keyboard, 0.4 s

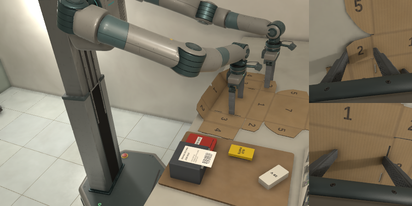R 295 828 1180, 1 100 0, -48 0 -88, 128. L 481 809 1315, -2 100 -5, -48 -6 -87, 71. Base. Camera 843, -6 55 83, 100 10 0

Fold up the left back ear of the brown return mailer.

L> a17 r42 s31 k5 j3 x2
